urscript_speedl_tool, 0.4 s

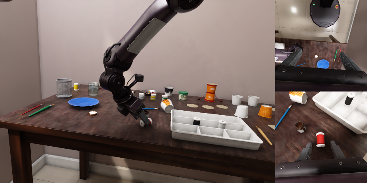R 33 281 708, 52 76 40, 61 0 -79, 54. L -256 -114 557, 0 100 0, -98 0 18, 110. Camera 317, 2 24 97, 100 -7 0

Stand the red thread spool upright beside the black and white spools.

speedl(in_tool([-0.009, -0.004, 0.038, -0.01, 0.00, 0.01]), a=5) # right
rq_move(129) # right
speedl(in_tool([0.000, 0.000, 0.000, 0.00, 0.00, 0.00]), a=5) # left
rq_move(0) # left
